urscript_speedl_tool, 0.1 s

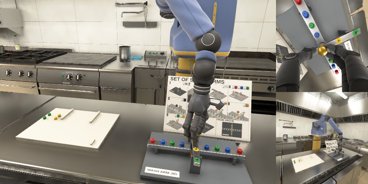R 234 435 673, 0 100 0, -67 0 -74, 33, tips 0 -29 176, 15 27 178, -15 27 178. Base. Camera 565, 0 36 93, 100 0 0

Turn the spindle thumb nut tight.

speedl(in_tool([0.000, 0.000, 0.000, 0.00, 0.00, 0.00]), a=5)
rq_move(204)
set_thumb([0.000, 0.025, 0.000])
set_index([0.000, -0.022, 0.000])
set_middle([0.000, -0.020, 0.001])
set_base([0.000, 0.000, 0.00])
